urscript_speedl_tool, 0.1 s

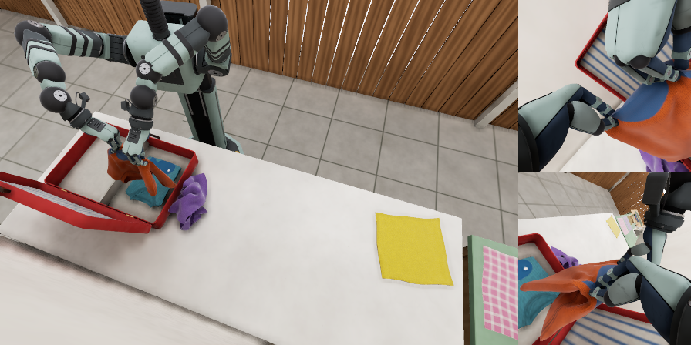R -467 729 502, -3 99 -13, 97 1 -23, 0, tips 17 27 105, 18 41 105, 5 39 105, -10 38 102. L -378 725 446, -4 99 -13, 34 14 93, 1, tips 12 -26 105, 18 -39 105, 7 -40 106, -11 -39 103. Base. Camera 1082, 0 87 48, 100 0 0

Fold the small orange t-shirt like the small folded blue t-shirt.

speedl(in_tool([-0.054, -0.062, 0.017, -0.04, 0.12, -0.09]), a=5) # right
rq_move(254) # right
set_thumb([0.000, 0.000, 0.000]) # right
set_index([0.000, 0.000, 0.000]) # right
set_middle([0.000, 0.000, 0.000]) # right
set_ring([0.000, 0.000, 0.000]) # right
speedl(in_tool([0.055, -0.048, 0.015, -0.12, -0.03, -0.08]), a=5) # left
rq_move(255) # left
set_thumb([0.000, 0.000, 0.000]) # left
set_index([0.000, 0.000, 0.000]) # left
set_middle([0.000, 0.000, 0.000]) # left
set_ring([0.000, 0.000, 0.000]) # left
set_base([0.000, 0.000, 0.00])
